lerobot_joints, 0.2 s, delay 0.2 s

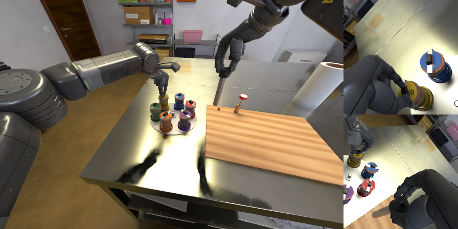R joints 126 40 -79 87 -92 88 -145, 564 -171 269, 0 0 -100, 97 26 0, 23, tips 15 28 124, 24 64 125, 6 67 125, -10 43 56, -22 42 51. L joints 116 14 -100 59 88 -59 30, 702 41 105, 2 1 -100, -95 32 -1, 5, tips 15 -32 124, 16 -60 125, 7 -45 63, -10 -43 55, -22 -42 51. Torso joints 176. Base. Head 0 30. Camera 174 -1 415, 76 0 -65, 0 -100 0
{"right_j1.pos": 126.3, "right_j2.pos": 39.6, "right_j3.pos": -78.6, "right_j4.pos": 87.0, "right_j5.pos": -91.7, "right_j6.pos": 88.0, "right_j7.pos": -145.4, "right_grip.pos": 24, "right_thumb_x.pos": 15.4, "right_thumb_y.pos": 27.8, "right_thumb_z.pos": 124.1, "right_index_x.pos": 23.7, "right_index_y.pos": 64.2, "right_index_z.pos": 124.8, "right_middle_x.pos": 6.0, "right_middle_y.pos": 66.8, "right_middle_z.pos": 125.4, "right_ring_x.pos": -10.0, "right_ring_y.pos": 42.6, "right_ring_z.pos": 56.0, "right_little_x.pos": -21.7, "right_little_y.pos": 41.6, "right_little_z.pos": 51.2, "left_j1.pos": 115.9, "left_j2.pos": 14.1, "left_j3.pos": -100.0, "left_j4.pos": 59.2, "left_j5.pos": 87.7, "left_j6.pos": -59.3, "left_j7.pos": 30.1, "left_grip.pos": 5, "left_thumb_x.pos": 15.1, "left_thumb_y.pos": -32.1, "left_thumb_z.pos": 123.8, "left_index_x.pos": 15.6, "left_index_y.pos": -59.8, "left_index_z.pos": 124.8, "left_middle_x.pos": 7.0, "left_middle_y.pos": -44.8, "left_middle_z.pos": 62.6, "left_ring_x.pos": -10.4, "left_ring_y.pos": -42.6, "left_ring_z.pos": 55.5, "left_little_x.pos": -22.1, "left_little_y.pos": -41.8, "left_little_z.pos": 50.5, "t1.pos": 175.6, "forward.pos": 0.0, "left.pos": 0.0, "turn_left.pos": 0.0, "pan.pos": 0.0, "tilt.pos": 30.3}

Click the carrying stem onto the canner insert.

{"right_j1.pos": 126.3, "right_j2.pos": 39.6, "right_j3.pos": -78.6, "right_j4.pos": 87.0, "right_j5.pos": -91.7, "right_j6.pos": 88.0, "right_j7.pos": -145.4, "right_grip.pos": 8, "right_thumb_x.pos": 15.8, "right_thumb_y.pos": 47.0, "right_thumb_z.pos": 118.0, "right_index_x.pos": 22.3, "right_index_y.pos": 59.0, "right_index_z.pos": 123.8, "right_middle_x.pos": 5.8, "right_middle_y.pos": 53.6, "right_middle_z.pos": 119.8, "right_ring_x.pos": -10.1, "right_ring_y.pos": 42.9, "right_ring_z.pos": 55.8, "right_little_x.pos": -21.2, "right_little_y.pos": 41.2, "right_little_z.pos": 51.5, "left_j1.pos": 115.7, "left_j2.pos": 14.6, "left_j3.pos": -100.2, "left_j4.pos": 60.2, "left_j5.pos": 87.2, "left_j6.pos": -59.0, "left_j7.pos": 30.7, "left_grip.pos": 7, "left_thumb_x.pos": 15.0, "left_thumb_y.pos": -30.3, "left_thumb_z.pos": 124.0, "left_index_x.pos": 15.6, "left_index_y.pos": -61.1, "left_index_z.pos": 125.0, "left_middle_x.pos": 6.9, "left_middle_y.pos": -44.8, "left_middle_z.pos": 62.6, "left_ring_x.pos": -10.6, "left_ring_y.pos": -42.8, "left_ring_z.pos": 55.2, "left_little_x.pos": -21.4, "left_little_y.pos": -40.9, "left_little_z.pos": 51.1, "t1.pos": 175.7, "forward.pos": 0.0, "left.pos": -0.1, "turn_left.pos": 0.0, "pan.pos": 0.1, "tilt.pos": 30.2}
